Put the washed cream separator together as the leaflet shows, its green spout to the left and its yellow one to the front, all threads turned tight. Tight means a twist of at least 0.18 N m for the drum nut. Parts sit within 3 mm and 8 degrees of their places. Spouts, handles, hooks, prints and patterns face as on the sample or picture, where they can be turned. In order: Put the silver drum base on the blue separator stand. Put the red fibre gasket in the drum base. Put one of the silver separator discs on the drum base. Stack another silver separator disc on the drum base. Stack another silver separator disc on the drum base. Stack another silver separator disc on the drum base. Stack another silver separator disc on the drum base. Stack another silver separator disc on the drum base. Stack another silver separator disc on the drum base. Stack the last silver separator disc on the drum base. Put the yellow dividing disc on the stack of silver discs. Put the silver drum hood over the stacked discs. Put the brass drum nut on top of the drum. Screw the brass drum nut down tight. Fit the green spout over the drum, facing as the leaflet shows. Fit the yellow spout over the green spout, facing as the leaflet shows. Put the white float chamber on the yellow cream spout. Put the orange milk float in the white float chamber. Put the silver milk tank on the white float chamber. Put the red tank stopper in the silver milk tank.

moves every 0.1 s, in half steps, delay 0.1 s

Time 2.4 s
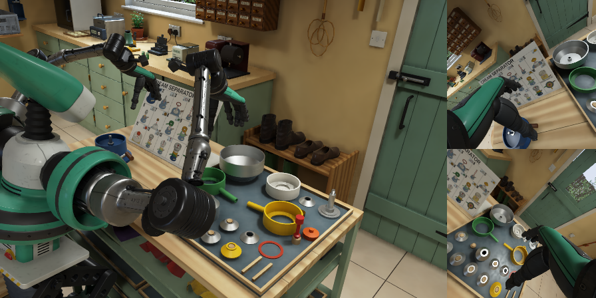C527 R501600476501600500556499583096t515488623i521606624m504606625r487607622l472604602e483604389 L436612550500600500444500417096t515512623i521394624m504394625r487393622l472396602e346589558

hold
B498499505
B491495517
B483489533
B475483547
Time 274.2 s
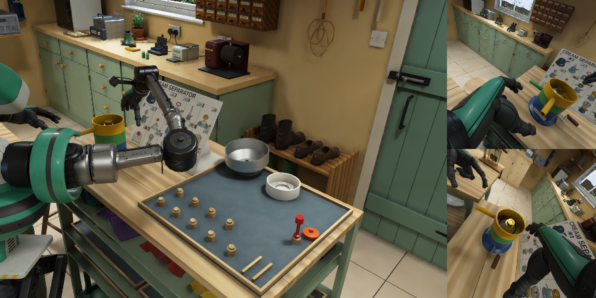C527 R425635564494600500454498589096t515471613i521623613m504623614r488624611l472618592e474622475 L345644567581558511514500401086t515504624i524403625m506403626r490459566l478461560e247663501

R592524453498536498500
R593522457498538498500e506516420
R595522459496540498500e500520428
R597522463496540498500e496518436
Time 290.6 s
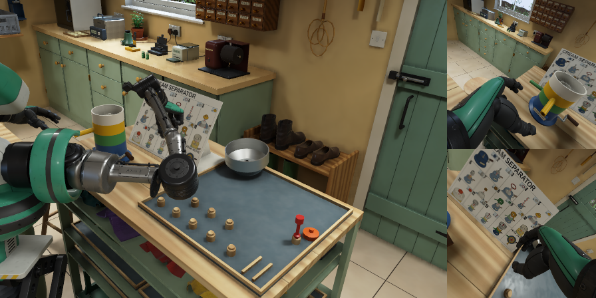C527 R461638541501600501556498583026t516525624i524566625m507566625r490540565l479539559e474627448 L345644567581558511514500401086t515504624i524403625m506403626r490459566l478461560e247664501

R590526445500526498500t499500500r500500501e482518427
R590522445500526500500l500500501
R590524443500526500500
R590526445500526500500
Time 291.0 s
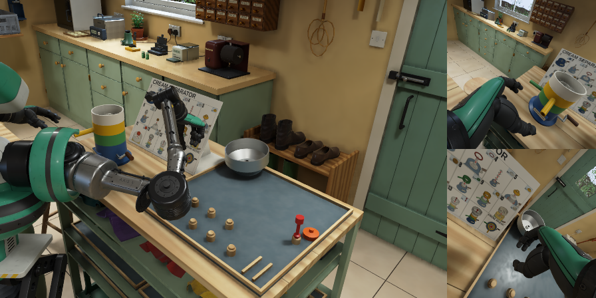C527 R481643528501600501571499570028t515526624i524568625m507568625r490540566l479539560e470630433 L345644567580558511514500401086t515504624i524403625m506403626r490459566l478461560e247663501

R590524445500526500500
R590524445500528500500e479508463
R590524445500528500500e481510467
R590524445500526500500e483508471
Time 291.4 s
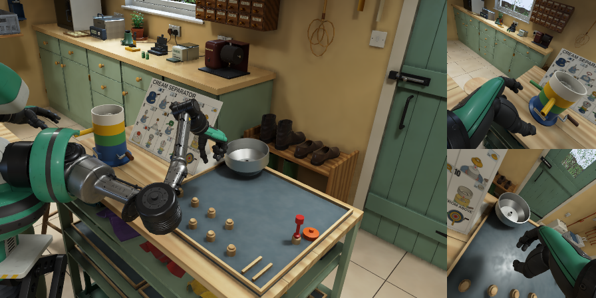C527 R498648518501600501583499556028t515526624i524568625m507568625r490540566l478539560e466632426 L345645567580558511514500401086t515504624i524403625m506403626r490459566l478461560e247663501

R590522445500526498500e485504474
R588524443500526498500e488506484
R588524443500524500500
R590524445500524500500
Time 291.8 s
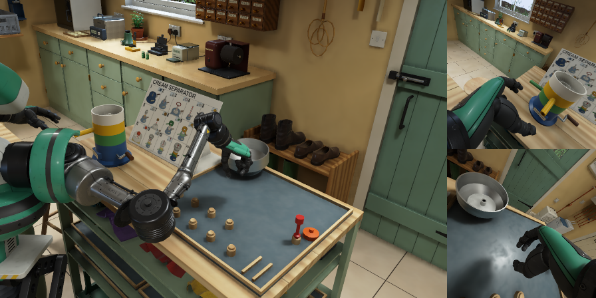C527 R519654503500600500593499538028t515526624i524568625m507568625r490540566l478539560e463633421 L345645567580558511514500401086t515504624i524403625m506403626r490459566l478461560e247664502

R592522445500524498500
R590524443500522498500
R590524443500520500500
R590524445500520500500e510502514
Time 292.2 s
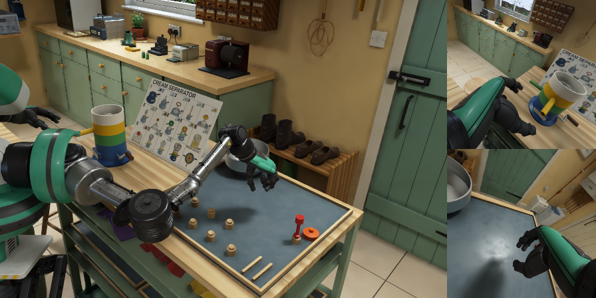C527 R536659493500600501597500524028t515526624i524568625m507568625r490540566l478539560e462633420 L345644567581558511514500401086t515504624i524403625m506403626r490459566l478461560e247664502

R590524447500520498500e513502520
R590524447500518498500e517498527
R590524445500518498500e519500533
R588522449500516498500
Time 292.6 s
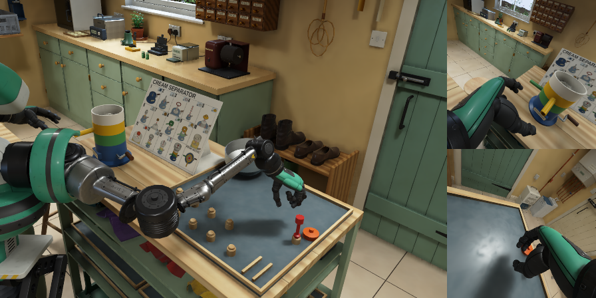C527 R555665480500600500600500510028t515526624i524568625m507568625r490540566l478539560e465632424 L345645567580558511514500401086t515504624i524403625m506403626r490459566l478461560e247663501

R582520452500512498500
R565516462500508498500
R545510475500506498500
R524504487
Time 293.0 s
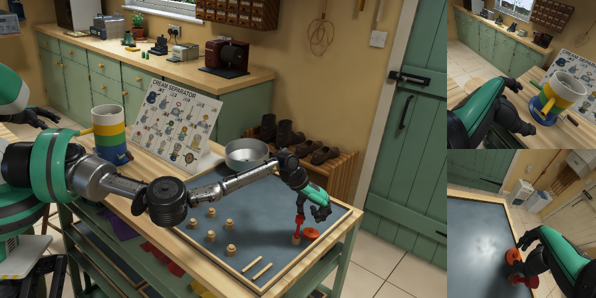C527 R572669469500600501600500501028t515526624i524568625m507568625r490540566l478539560e470631435 L345644567580558511514500401086t515504624i524403625m506403626r490459566l478461560e247664501

R510500496
hold
hold
hold
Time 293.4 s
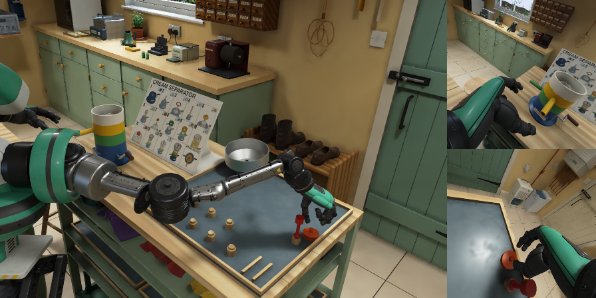C527 R573669469500600500600500501028t515526624i524568625m507568625r490540566l478539560e471631436 L345644567580558511514500401086t515504624i524403625m506403626r490459566l478461560e247664501

hold
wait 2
R496520498498500500500
R492538498
R494540498
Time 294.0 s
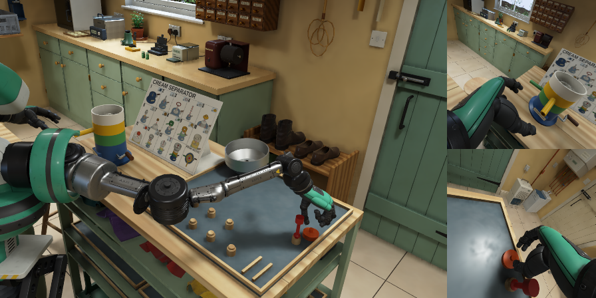C527 R572673469500600499600500501028t515526624i524568625m507568625r490540566l478539560e470632435 L345644567580558511514500401086t515504624i524403625m506403626r490459566l478461560e247664501

R498530498
R498516498
hold
hold
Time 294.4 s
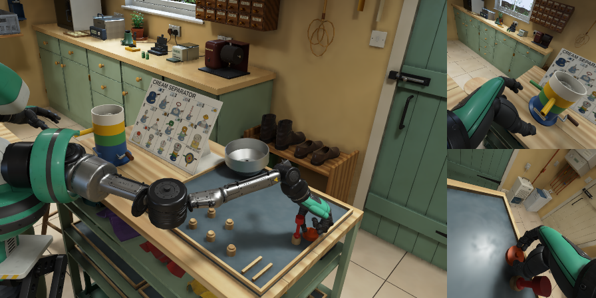C527 R572678468500600499600500501028t515526624i524568625m507568625r490540566l478539560e470633434 L345644567580558511514500401086t515504624i524403625m506403626r490459566l478461560e247664501

Rt500502500i500497500m500497500
Rt500504500i500495500m500495500
Ri500495500m500495500
Rt500503500i500495500m500495500
Rt500503500i500495500m500495500
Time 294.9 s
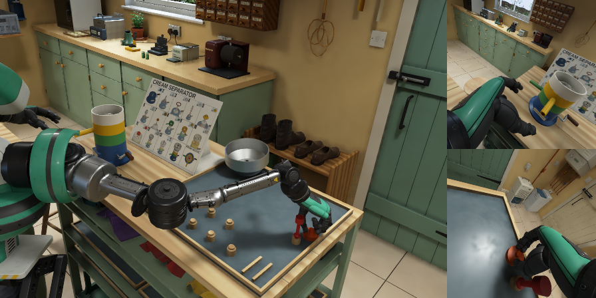C527 R572678468500600499600500501019t515529624i524563625m507563625r490540566l478539560e470633434 L345644567580558511514500401086t515504624i524403625m506403626r490459566l478461560e247664501

Ri500495500m500495500
Rt500503500i500495500m500495500
Rt500503500
R500500500t500501500
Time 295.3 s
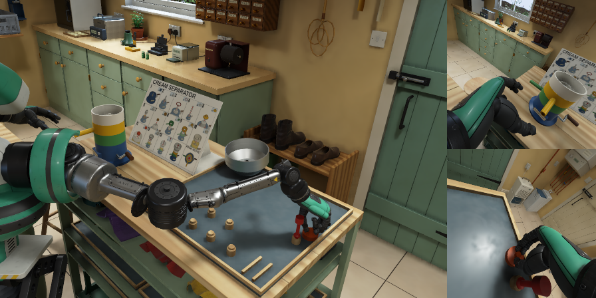C527 R572677468500600500600500501011t515532624i524558626m507557625r490540566l478539560e470633434 L345644567580558511514500401086t515504624i524403625m506403626r490459566l478461560e247664501

Rt500503499i499498499m500499499r500500499l500500499
Rr500500497l501500497
Rt501504499i499497499m500498499
Rr500500497l501500497
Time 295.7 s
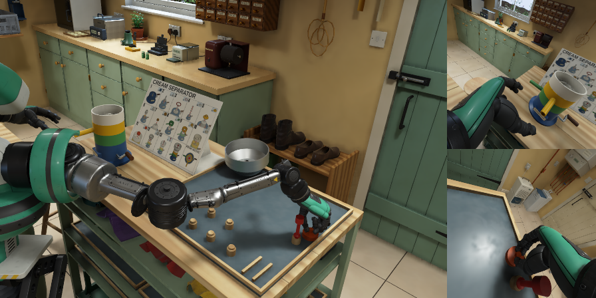C527 R572677469500600499600500501009t515533624i523557625m507556624r490540565l479539558e470633434 L345644567580558511514500401086t515504624i524403625m506403626r490459566l478461560e247664501

Rr500501498
Rr500501498l500501498
R500498500r500501498
R500480500
R496458502500498500500
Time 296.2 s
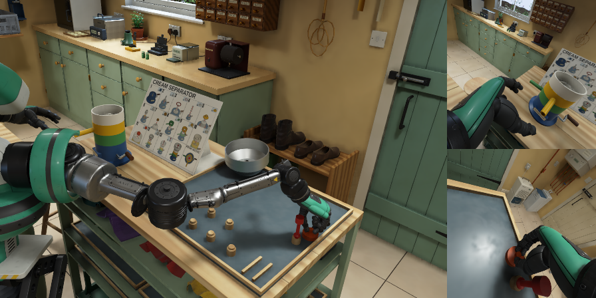C527 R572677468500600499600500501008t515533624i523556625m507555624r490541561l479540555e470633434 L345644567580558511514500401086t515504624i524403625m506403626r490459566l478461560e247664501

R480436513500494500500
R461426525500488500500
R439430536500484502500
R425442546500482502500e483504467
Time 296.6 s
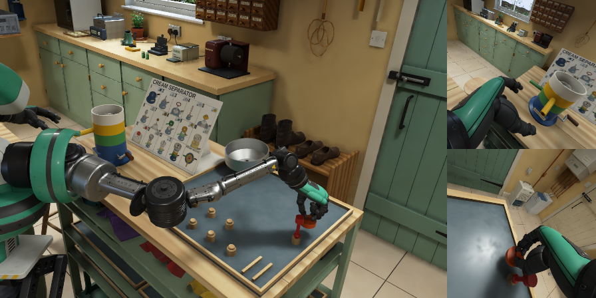C527 R568665471501600500600499505008t515533624i523556625m507555624r490541561l479540555e469631431 L345644567580558511514500401086t515504624i524403625m506403626r490459566l478461560e247664501

R414454553500482502500
R410464555500480502500
R408470557500478502500
R408474557500476502500
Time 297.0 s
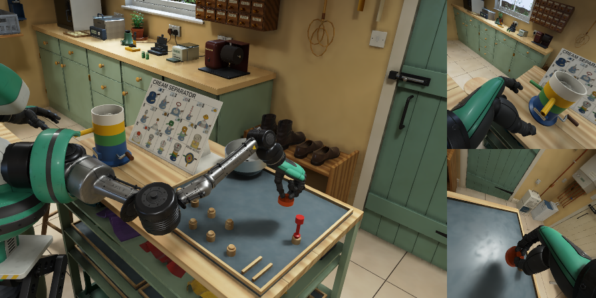C527 R548654484501600499598500521008t515533624i523556625m507555624r490541561l479540555e464631423 L345644567580558511514500401086t515504624i524403625m506403626r490459566l478461560e247664502

R408476559500474502500
R406476559500474502500
R406476559500472502500e498508498
R406476559500472502500t499504499e504508506
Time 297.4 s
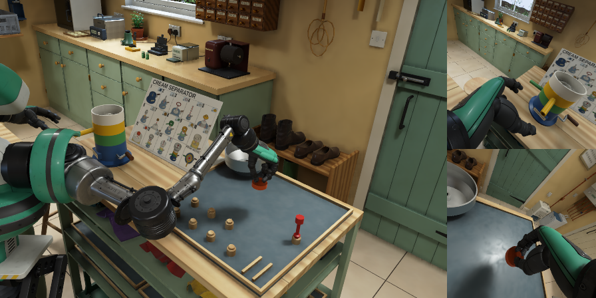C527 R531649495501600499593499536008t515533624i523556625m507555624r490541561l479540555e463631421 L345644567580558511514500401086t515504624i524403625m506403626r490459566l478461560e247664502

R408476559500470502500e506504508
R408476559500470502500e510500514
R408478557500470502500e511502520
R408476559500470502500
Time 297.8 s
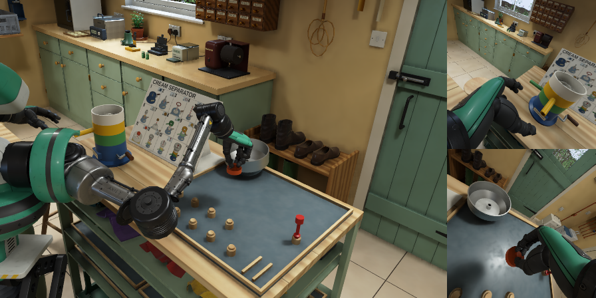C527 R509643509501600499582500558008t514533624i523556625m507555624r490541561l479540555e465632424 L345644567580558511514500401086t515504624i524403625m506403626r490459566l478461560e247663501

R408476559500468504500
R408474559500468502500t501503500
R408476557500468502500
R408476557502468502500
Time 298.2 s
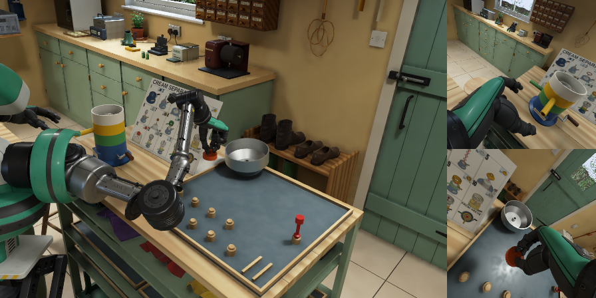C527 R490638522501600499566500575008t514533624i523556625m507555624r490541561l479540555e469630431 L345644567580558511514500401086t515504624i524403625m506403626r490459566l478461560e247664502

R408476557500468502500e522494555
R410476557500470500500e522492563
R410476557500470500500e520488567
R410476557500470502500
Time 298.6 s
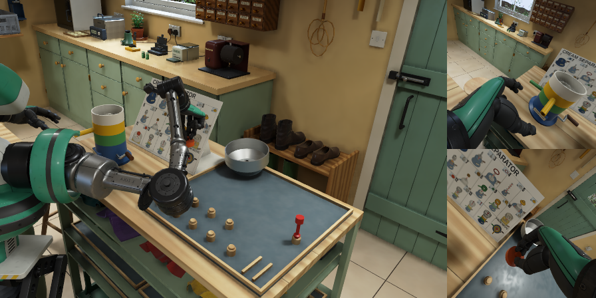C527 R472634534501600499550501587008t514533624i523556625m507555624r490541561l479540555e472628441 L345644567580558511514500401086t515504624i524403625m506403626r490459566l478461560e247664502

R410476557500470502500
R410476557500470502500
R408474557502470500500
R410474557502472500500
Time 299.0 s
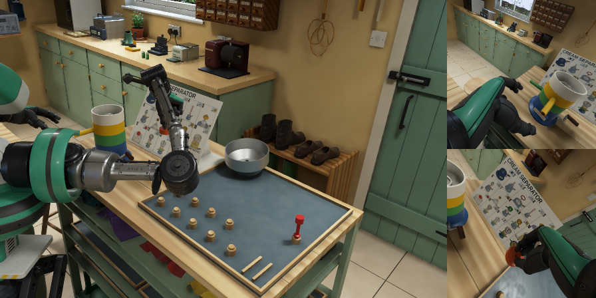C527 R453628546500600499529501596008t514533624i523556625m507555624r490541561l479540555e475624457 L345644567580558511514500401086t515504624i524403625m506403626r490459566l478461560e247663501

R410476557500474502500
R410476557500474502500
R408476557502474500500
R408476557502476500500t502504499i500498500
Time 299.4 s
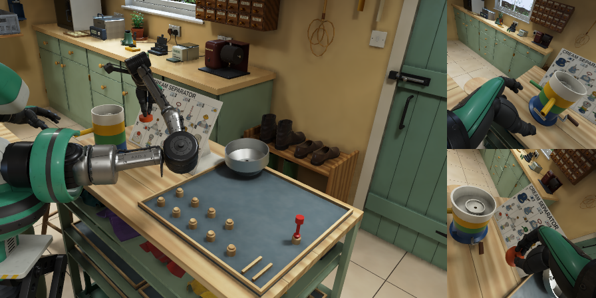C527 R431622561500600499506501600008t514533624i523556625m507555624r490541561l479540555e472619482 L345644567580558511514500401086t515504624i524403625m506403626r490459566l478461560e247663501

R410476557502478500500e465476585
R410478557500478500500t501505499i500497500m499498500e459474581
R408482557500480500500
R410492557502482502500
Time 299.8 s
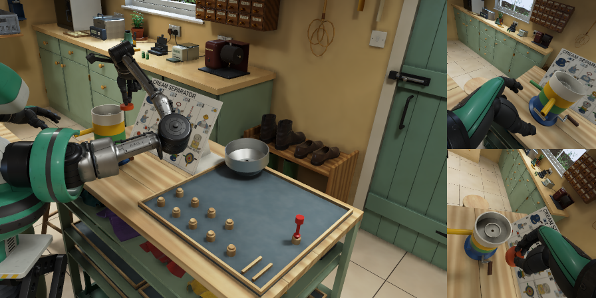C527 R414618572501600499491501600008t515533624i524557626m506555625r490541561l479540555e465615497 L345644567580558511514500401086t515504624i524403625m506403626r490459566l478461560e247663501

R418506552502484502500
R433524542502488500500
R457532527502492500500i499496498
R482530511502494502500
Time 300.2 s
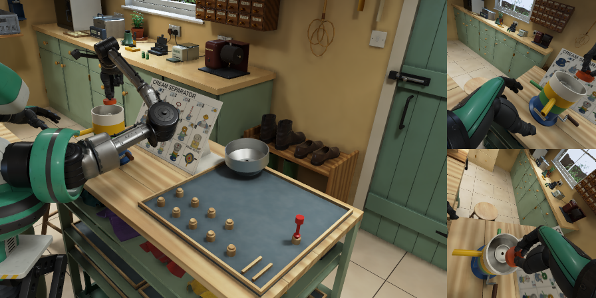C527 R396619583501600499479501598007t515534624i524557627m506554625r490541561l479540555e455613510 L345644567580558511514500401086t515504624i524403625m506403626r490459566l478461560e247664502

R496518502
hold
hold
hold
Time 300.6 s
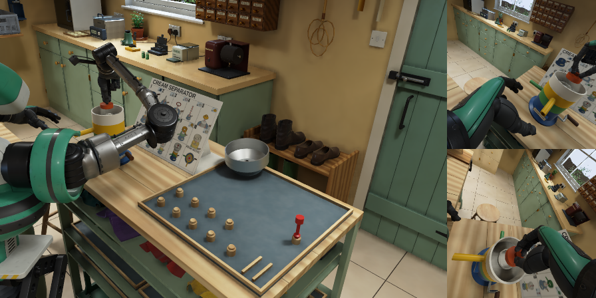C527 R394624585500600500477500597007t515534624i524556626m506554625r490541561l479540555e455615511 L345644567580558511514500401086t515504624i524403625m506403626r490459566l478461560e247664501

hold
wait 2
R500516500t501507498i499495499m500497499r500501499l500500499
R500532500t501508497i499494498m500497498r500501498l500501498
R500540500t501509497i499493498m500496498r500501497e510508490
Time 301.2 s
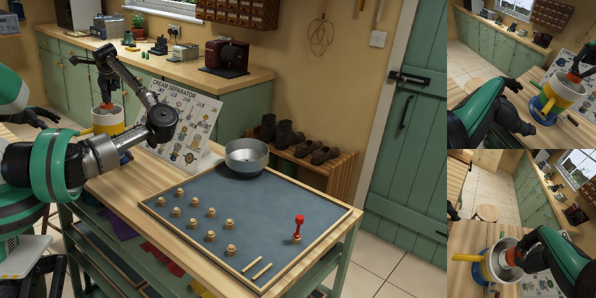C527 R394625585500600500477500597007t515534624i524556626m506554625r490541561l479540555e455616511 L345644567580558511514500401086t515504624i524403625m506403626r490459566l478461560e247664501

R500536500t501508498l500501498
R500526500m500497499r500501498
R500518500
R500514500
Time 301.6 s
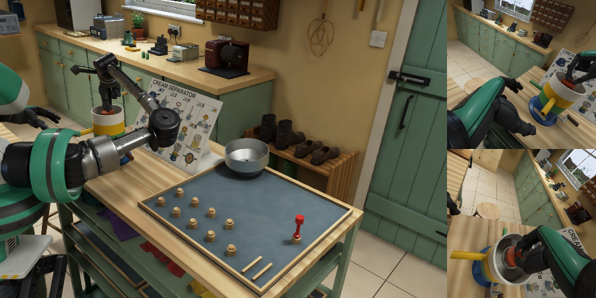C527 R394633585500600500477500597005t514534624i525555626m506553624r490542557l478542552e457618509 L345644567580558511514500401086t515504624i524403625m506403626r490459566l478461560e247664501

R500512500t501506498i498496498m500498499l500500499
R500506500t500502500i499499500m500499500l500500499
Rt500499500i500501500m500501500l500500501
R500500498t500499500l500500501
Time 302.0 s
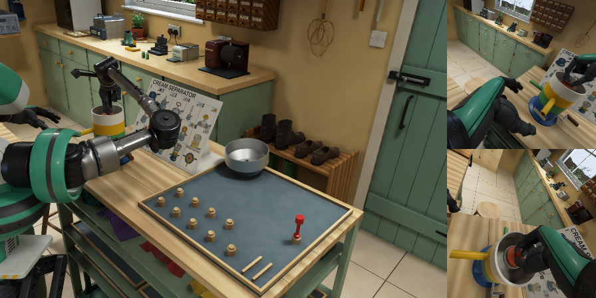C527 R394635585500600500477500597006t514534624i524556626m506553624r490543557l478542551e458619508 L345644567580558511514500401086t515504624i524403625m506403626r490459566l478461560e247664501

Rt500498500i500502500m500502500
Rt500498500i500502500m500503500
Rt500495500i500507500m500508500r500499502l501499501
Rt501493499i500510499m500511500l501499503
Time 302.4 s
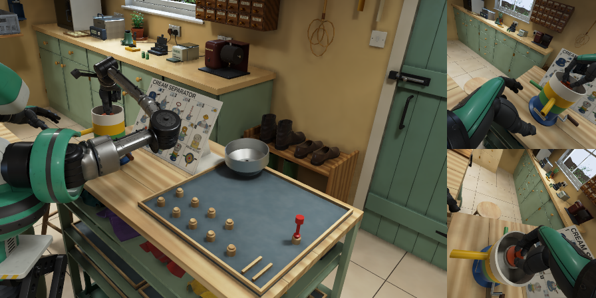C527 R394635585500600500477500597012t514531624i525558626m506556624r490543557l478542552e458619508 L345644567580558511514500401086t515504624i524403625m506403626r490459566l478461560e247664501

Rt501496500i499508500m500509501r500497504l500500503
Rt501499500i499504500r500497504l500500503
Rr500498504
Rl500500502
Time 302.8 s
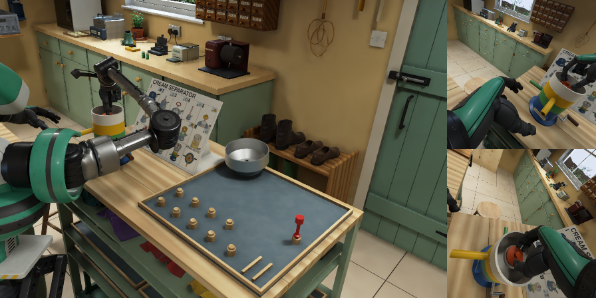C527 R394635585500600500477500597026t515526624i524567626m506566625r490539562l478541556e458619508 L345644567580558511514500401086t515504624i524403625m506403626r490459566l478461560e247664501

Rr500500502
Rr500501503l501498503
hold
R500494500
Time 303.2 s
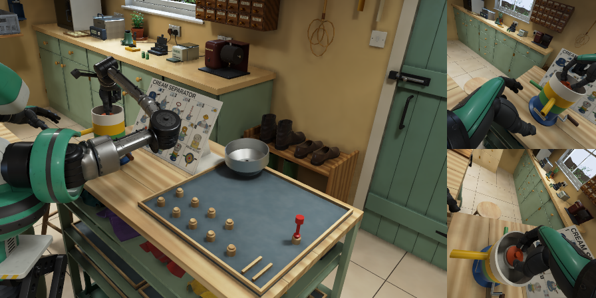C527 R394635585500600500477500597025t515527624i524567626m506566625r490540566l479539559e458619508 L345644567580558511514500401086t515504624i524403625m506403626r490459566l478461560e247664501

R500474500m500501500
R506452498t500498500i500502499m500503500
R530442487502502500500t500496500i500504499m500505500
R561444472502504500500i500504500
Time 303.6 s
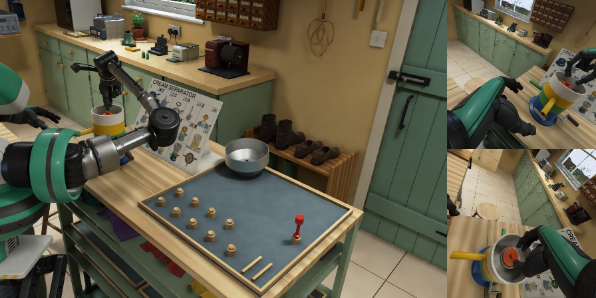C527 R395628585500600500477500597028t515526624i524568625m506568625r490540566l479539560e457617509 L345644567581558511514500401086t515504624i524403625m506403626r490459566l478461560e247664501

R585462461502506500500
R595484457502508498500
R599498457500508498500
R597500459500508498500
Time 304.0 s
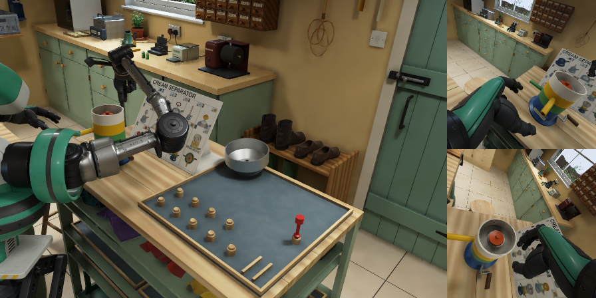C527 R416622575500600502483498598034t515523624i524572626m506571625r490540566l479539560e467618495 L345644567581558511514500401086t515504624i524403625m506403626r490459566l478461560e247664501

R599502461502510498500
R601502463502510498500
R603502467502510498500
R603502473502510498500
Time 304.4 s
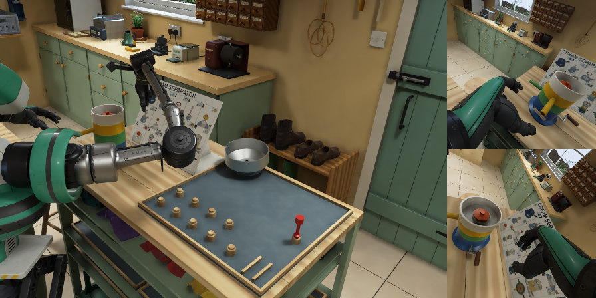C527 R438622567502600504490496599034t515523624i524572626m506571625r490540566l479539560e473621479 L345644567581558511514500401086t515504624i524403625m506403626r490459566l478461560e247664501

R605500479502510498500
R605500483502512498500
R606502487502512498500
R606502491502512498500
